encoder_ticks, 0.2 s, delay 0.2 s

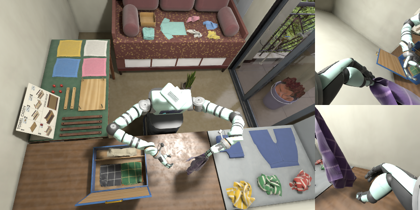R joints 102 77 -79 120 88 -31 99, 522 -55 276, -10 77 -63, 99 12 0, 40, tips 13 13 104, 17 66 105, 4 66 105. L joints 121 73 -61 83 148 -69 -2, 549 122 531, 31 -40 -86, -33 80 -50, 0, tips 12 -34 106, 21 -40 105, 4 -41 106. Torso joints 165. Base. Camera 715 -296 1580, -44 13 -89, 10 99 9
3213,2928,1152,3417,3048,1695,3170,40,13,13,104,17,66,105,4,66,105,3425,2883,1356,2988,3730,1266,2020,0,12,-34,106,21,-40,105,4,-41,106,165,0,0,2048

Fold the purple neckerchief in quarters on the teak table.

3212,2905,1158,3388,3084,1716,3124,41,13,13,104,17,66,105,4,65,105,3369,2826,1447,2897,3824,1148,1943,0,14,-55,97,16,-30,100,4,-33,102,165,0,0,2048
